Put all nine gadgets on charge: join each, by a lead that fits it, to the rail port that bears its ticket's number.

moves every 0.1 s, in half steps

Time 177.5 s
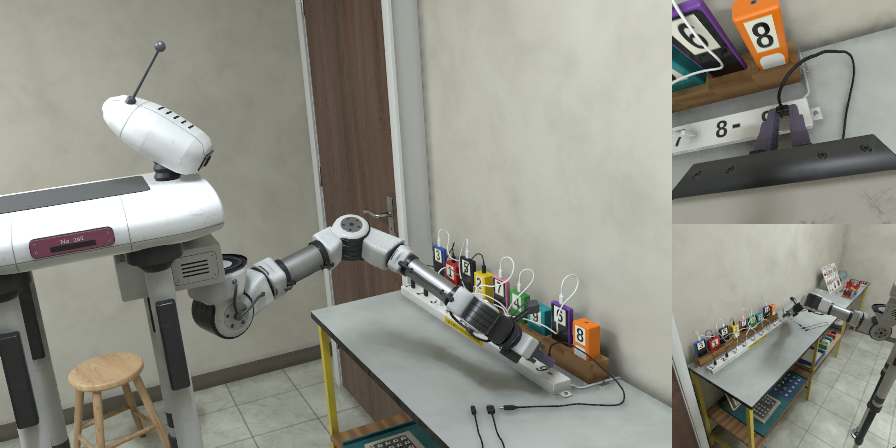C515 R603688616569567527536500407016e496612649

hold
hold
hold
hold
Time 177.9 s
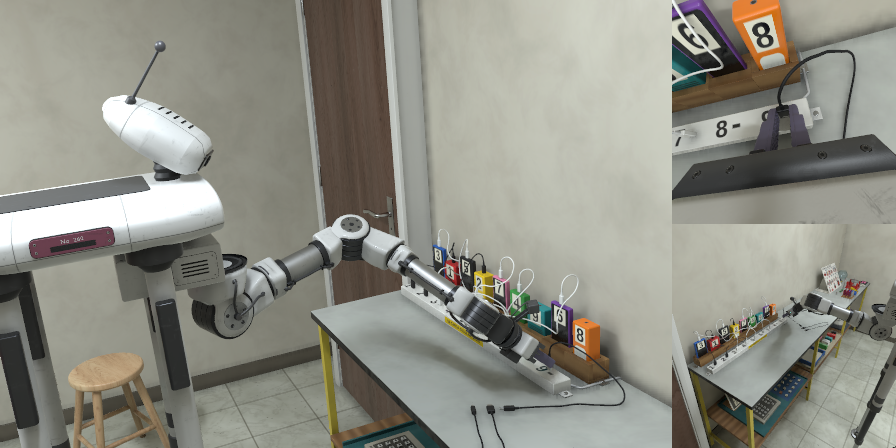C515 R603688616569567527536500407016e496612649

hold
hold
R503502505
R503506509
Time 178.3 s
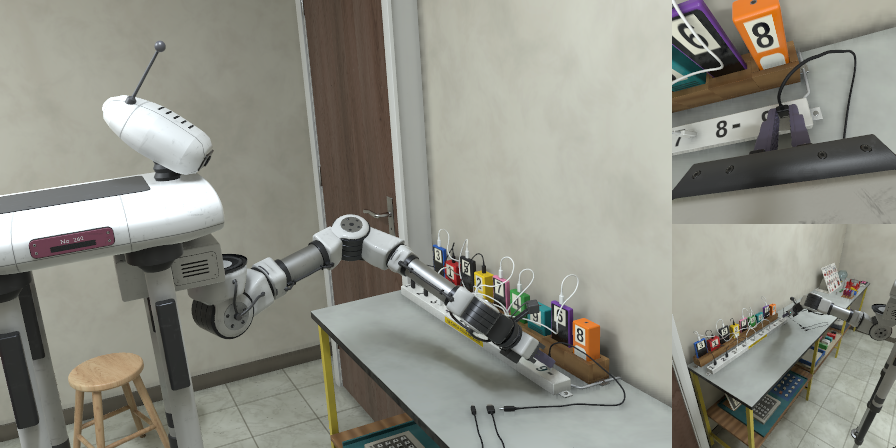C515 R603688616569567527536500407016e496612649

R503508509
R503510503498500499500
R502510501
R500510500
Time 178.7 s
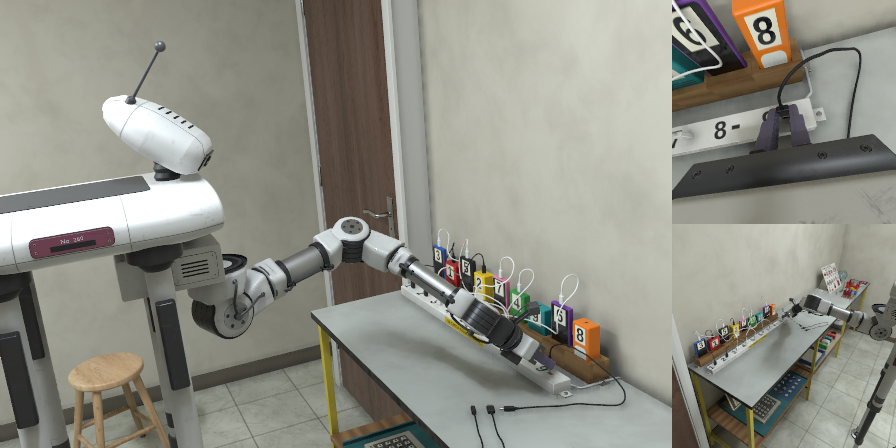C515 R604690617569567526536499407016e496614649

R500512500
R500514500
R501520498
R498524499
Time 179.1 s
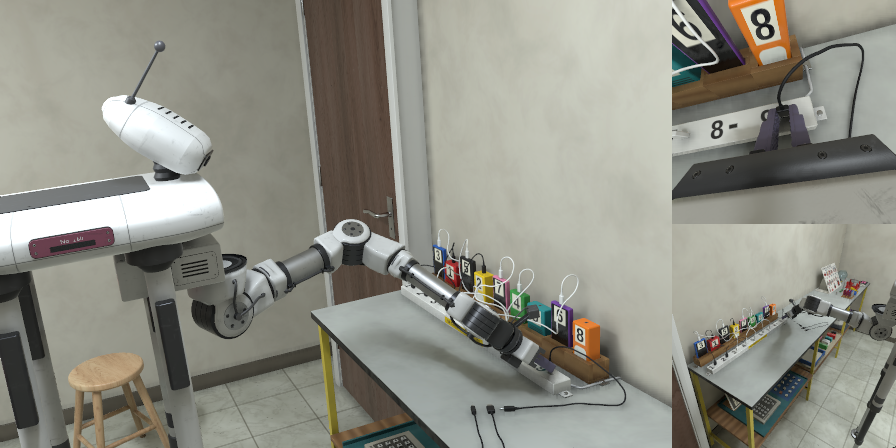C515 R604692617570566526536499407016e496616649

R500532500e506512496
R500538500
hold
hold
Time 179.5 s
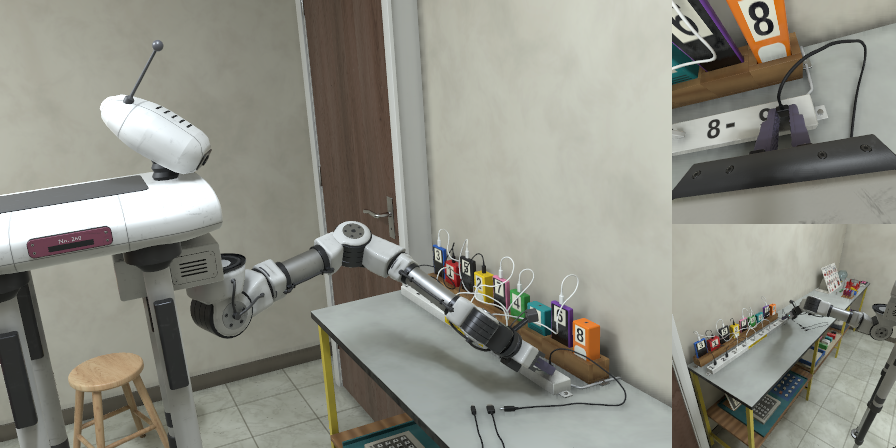C515 R604693617571565527536499407016e497617649

R498514499
R498500499
R500498500
hold
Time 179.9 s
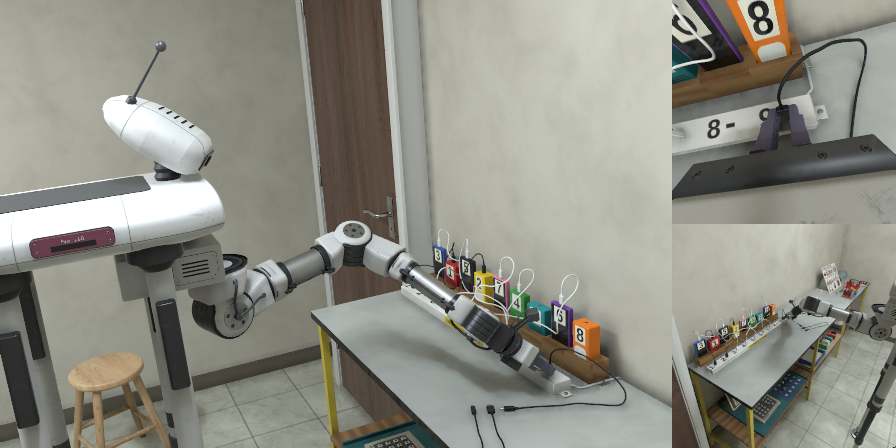C515 R604693617570567526536499407016e497616649

hold
R498496499500500500514
hold
hold
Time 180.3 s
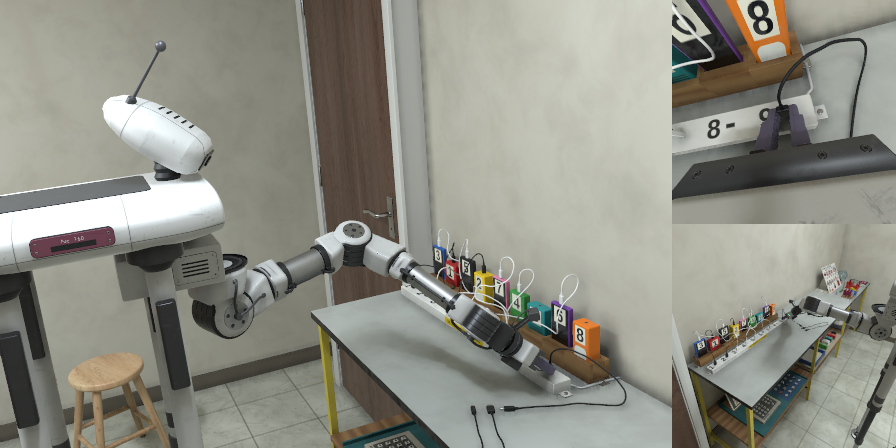C515 R604693617570567526536499407016e497616649

hold
hold
R500500500
R494496498
